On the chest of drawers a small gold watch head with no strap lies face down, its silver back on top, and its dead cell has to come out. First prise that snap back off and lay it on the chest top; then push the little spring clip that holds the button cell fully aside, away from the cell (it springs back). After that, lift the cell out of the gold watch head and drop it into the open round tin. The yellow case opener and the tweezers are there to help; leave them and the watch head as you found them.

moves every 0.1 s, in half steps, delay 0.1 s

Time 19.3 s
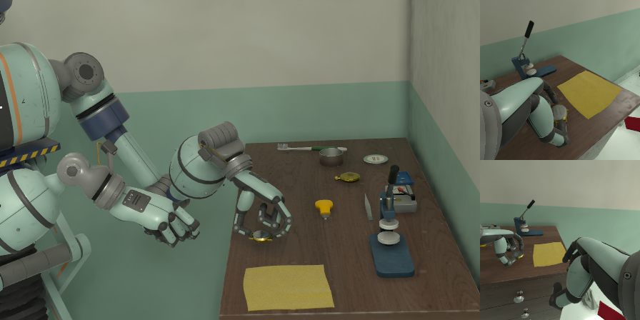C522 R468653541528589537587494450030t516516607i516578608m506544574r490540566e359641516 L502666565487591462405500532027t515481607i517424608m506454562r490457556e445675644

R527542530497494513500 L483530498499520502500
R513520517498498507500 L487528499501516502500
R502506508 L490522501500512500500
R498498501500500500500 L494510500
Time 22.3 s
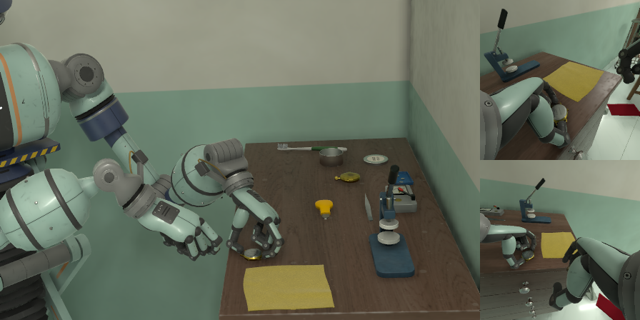C522 R473660546519591536588500453030t516516607i516578608m506544574r490540566e364640519 L498675564481591464412500547027t516481607i517424608m506454562r490457556e443677648

Lt500498500i500502500
Lt500501500i500499500
Lt499501500
Lt499501500i500498500
Lt499504502i499497502m500501504r500502504
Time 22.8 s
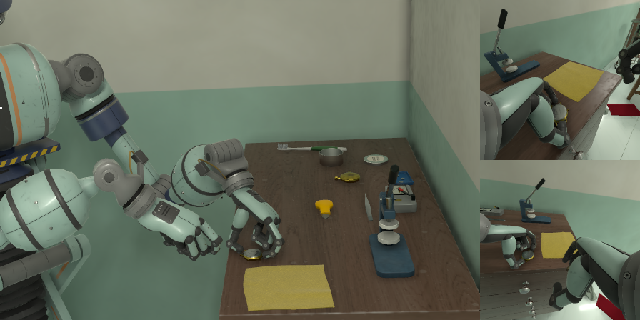C522 R473660546519591536588500453030t516516607i516578608m506544574r490540566e364640519 L498675564481591464412500547029t515482607i517423608m506454562r490457556e443677648

Lt500504502m500501506r500501505
Lm500500506r500501505
Lm500500506r500501505
Lm500501505
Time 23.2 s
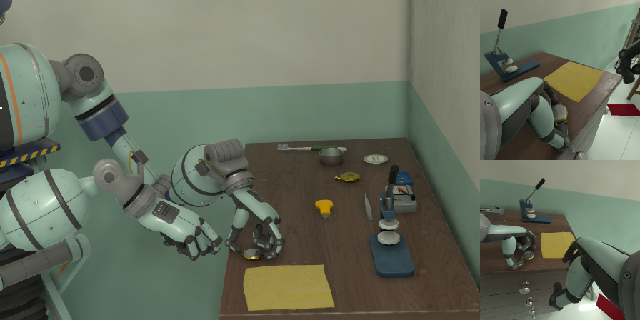C522 R473660546519591536588500453030t516516607i516578608m506544574r490540566e364640519 L498675564481591464412500547033t515486609i516420610m506455569r490458561e443677648

L499492502m500501503
L499472502t500501500
L505452511502498499500r500500501
L523448533505492497500m500500501
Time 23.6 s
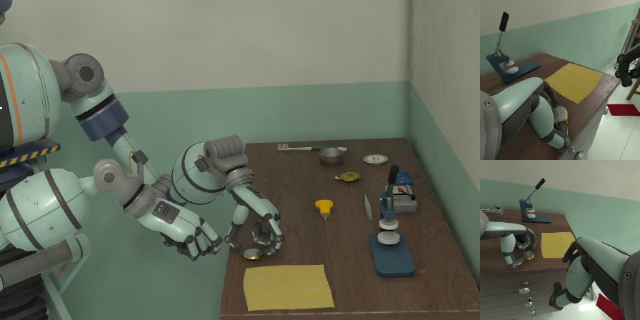C522 R473660546519591536588500453030t516516607i516578608m506544574r490540566e364640519 L499671564481591464412500547033t515486609i516420610m506456573r490459564e444676648

R502498506 L540456558511486495500r500501502
R519502518 L550468574514482496500m500500501
R540504535 L557478582515482496500r500500501
R558508549 L559484584515482496500
